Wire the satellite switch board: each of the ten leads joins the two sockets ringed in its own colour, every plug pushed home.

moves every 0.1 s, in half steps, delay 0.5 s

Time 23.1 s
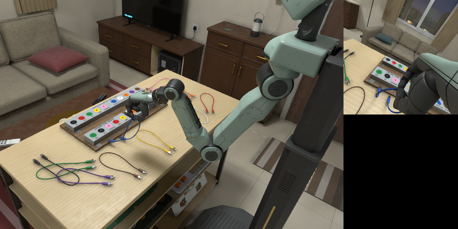C535 R475680498474596497423481561000t522544628i525561631m508554578r486550569e563700482

R548586465497500488500
R542588468497500490500t500505498
R538584474496500492500t499504498i499494496
R529572480498500494500
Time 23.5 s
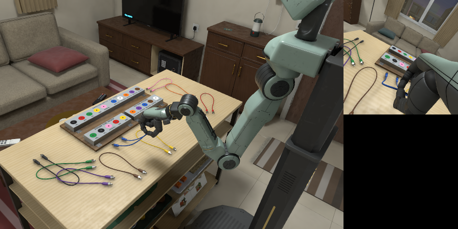C535 R491692487478597495423486562000t523544628i526561631m508554577r486551568e582707478

R523558483t500502499i500496497m500500502r500500502
R519548487m500500503r500499503
R515540489m500499503
R508522494t500503499m500499503r500499502
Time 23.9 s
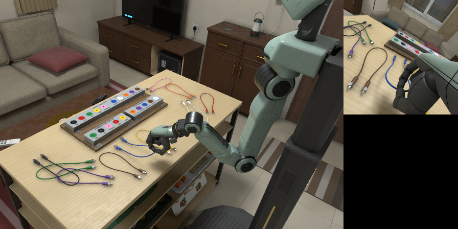C535 R502711479486599493422493563000t523544628i527561631m508554576r486551567e601710478

hold
Rr500500501
R500500500
hold
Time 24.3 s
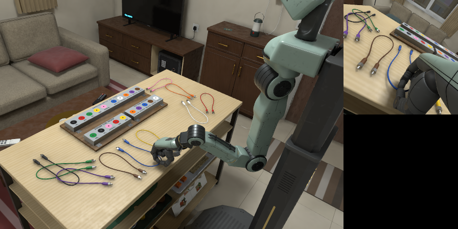C535 R507724475488599493422495563000t523544628i526561631m508554578r486551569e613710481

R502500500t500500499i500500498m500500503r500499503
R502496500t499503500i499502499m500500506r501499506
R498478500500498500500t499499501i498508500m500500508r500499507
R490458501t500495501i498512500m500500506r500499506
R470450506500496500500t500491500i498513500
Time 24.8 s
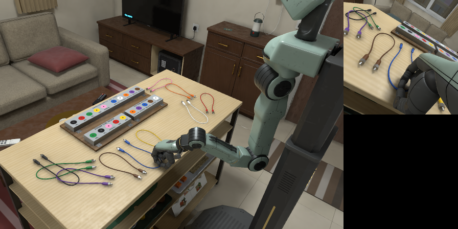C535 R507726475488599492422495563000t523544628i526561631m508553580r486550571e616709482

R447452511500490498500t500492500i499509500
R425458518500486500500
R409462521500482502500
R403466523500480502500
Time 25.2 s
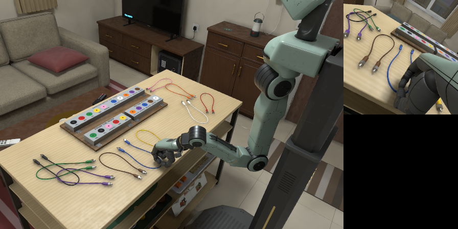C535 R507722475488599492422495562000t522545629i525566631m508552587r486549578e615710481

R400472524500480502500
R398482524498478502500
R396494524498476502500
R396506524498476502500
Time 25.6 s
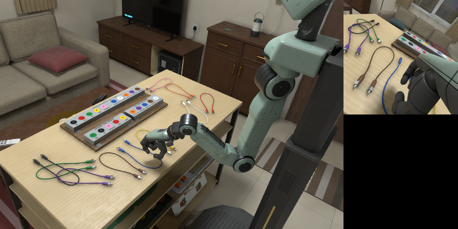C535 R494712478488599491417495555010t522536629i523577631m508552589r486548580e599710478

R399516522498478502500
R401524522498478504500
R405530523498478504500
R423526518498484502500
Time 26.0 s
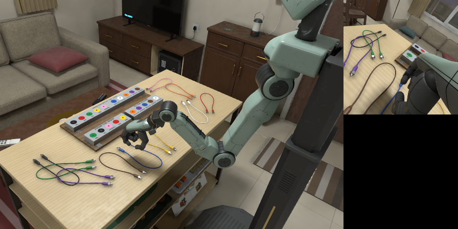C535 R472707483490599488409496541010t522536629i523577631m508552589r486548580e577706479

R445518511498488504500
R472510504
hold
hold
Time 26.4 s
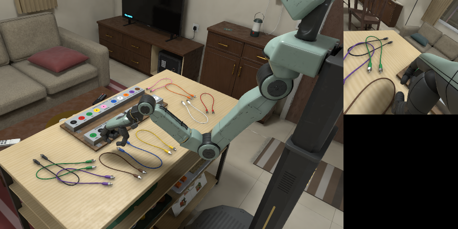C535 R450711488493599485403496524010t522536629i523577631m508552589r486548580e561699484

R502502498500500500500
hold
R498504498
R496518492
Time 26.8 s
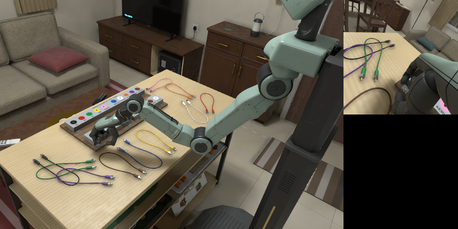C535 R439714490493598484401496516010t522536629i523577631m508552589r486548580e552694488

R493534484
R491542481
R491540481
R495534488
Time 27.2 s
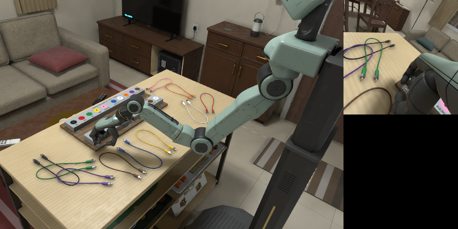C535 R440714490493598484401495516010t522536629i523577631m508552589r486548580e552694487

R496526494
R498522498
R500520498
R500512500
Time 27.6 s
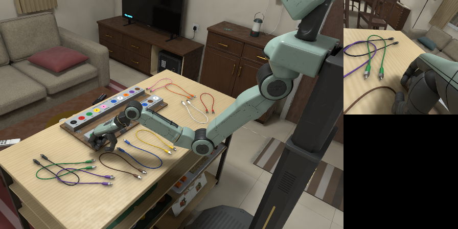C535 R438722487493598483401496516010t522536629i523577631m508552589r486548580e553695486

hold
Rt500503501i500496500
Rt500504501i500495500
Ri500495500
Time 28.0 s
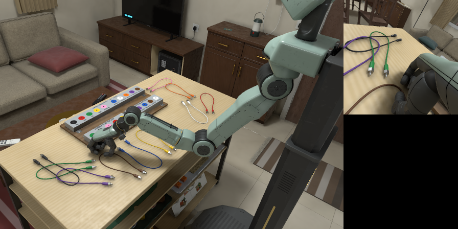C535 R437727485493598484401495516010t522536628i523577631m508552589r486548580e554696485

Ri501495500
Ri501495500
Rt500501501i501494500
Rt500502501i500494500
Rt500503500i500494499
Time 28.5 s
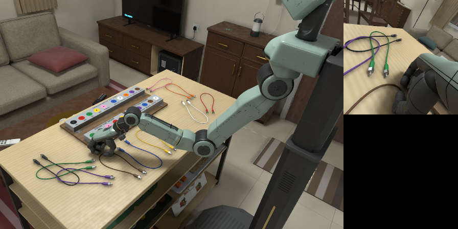C535 R437727485492598484401495516007t522537628i524575631m508552589r486548580e554696485

Rt500504500
Rt500504500i501495499
Rt500504500i501495499
R502510500t500504501
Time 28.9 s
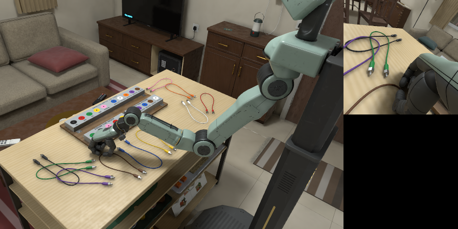C535 R437727485492598484401495516002t522540628i525569631m508552589r486548580e554696485

R502506500
R500500500t500501500i500499499
R500490500t500501499i500497498r500500499
R500480500t501504498i501494497m500500497r500500497
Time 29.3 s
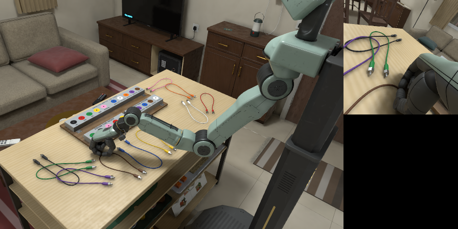C535 R437727485492598484401495516000t522543628i525563631m508552589r486548580e554696485

R500472502t501505498i502494496m500500496r500500496
R500470502t501503498i501496497
R500476500t500503499m500500496r500500497
Rm500500496r500500497
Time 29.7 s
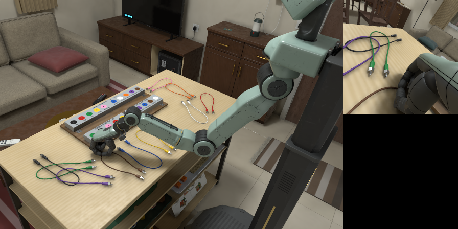C535 R437727485493598484401495516000t522545629i525562631m508552589r486548580e554696485

Rr500501497
Rm500500498
Rr500501498
hold
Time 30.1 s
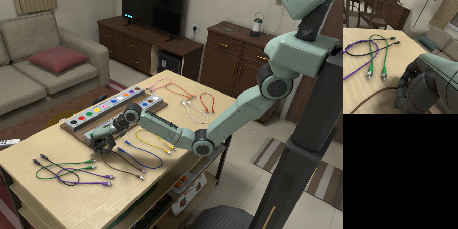C535 R437722485493598484401495516000t523545629i526561631m508552586r486548576e553695485

hold
Re504492500
hold
R500502500e506486498
Re508482498
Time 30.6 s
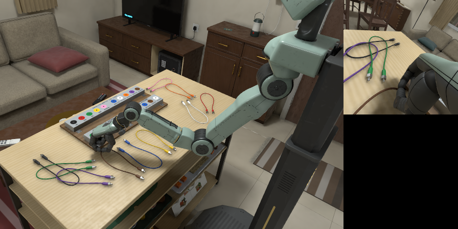C535 R437721485493598484401495516000t522545628i525562631m508553581r486550572e553695485

Re508478498
Re508476498
Re510474499
Re510472499
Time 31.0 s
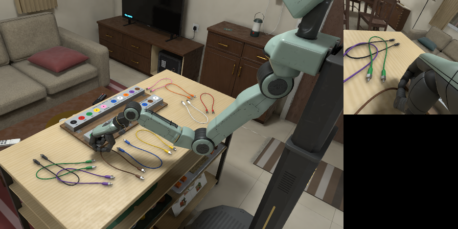C535 R437721485493598484401495516000t522545628i525562631m508553581r486550572e553694485

Re510468499
Re508464498
Re508464498
Re508464498
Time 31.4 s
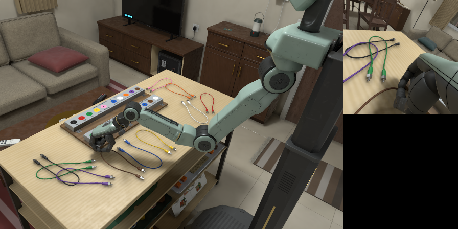C535 R437721485493598483401496516000t522545628i525562631m508553581r486550572e554689485

Re508464498
Re506464498
Re506464498
Re504462498
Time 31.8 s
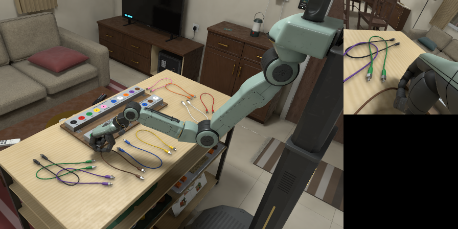C535 R437721485493598483401496516000t522545628i525562631m508553581r486550572e556682485

Re504460500
Re502460500
Re500460500
Re500460500
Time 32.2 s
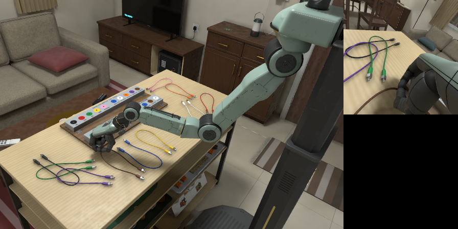C535 R437721485493598484401496516000t522545628i525562631m508553581r486550572e557673485

Re498460500
Re498460500
Re496458500
Re496458500
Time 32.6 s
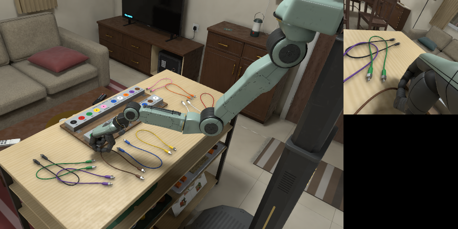C535 R437721485493598483401496516000t522545628i525562631m508553581r486550572e557665485

Re496464500
R500498500e496474500
Re498480500
Re498484500
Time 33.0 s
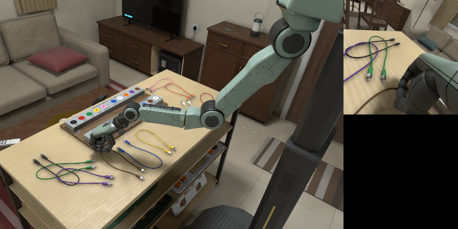C535 R437721485493598483401496516000t522545628i525562631m508553581r486550572e557656485

hold
Re500494500
hold
hold
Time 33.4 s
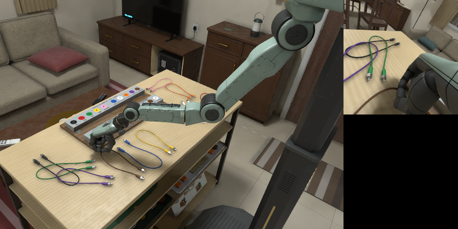C535 R437721485493598484401496516000t522545628i525562631m508553581r486550572e555648485

hold
R510480495498506500500
R521458489498510498500
R531442484498514496500
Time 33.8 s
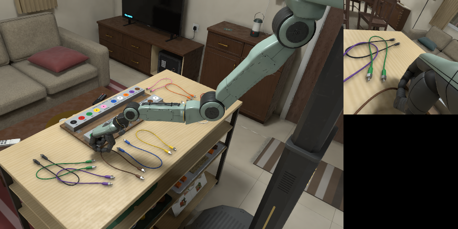C535 R437721485493598484401495516000t522545628i525562631m508553581r486550572e555645485

R537432480496518496500i501495497m500500499
R543422476496520496500t501504498m500501498r500501498
R548416475498522496500t500505498i501494496m500500497r500501497
R550412475498524498500m500500497
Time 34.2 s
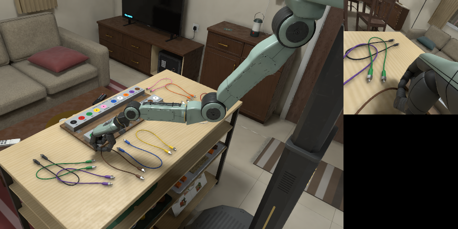C535 R439718484492598483402496519000t522545628i525562631m508553581r486550572e556646485

R549410477496526498500t501506498i502493496m500501497r500501498
R551410483496528498500
R553410491496530498500t501506497r500501499
R554414507498534498500m500500499
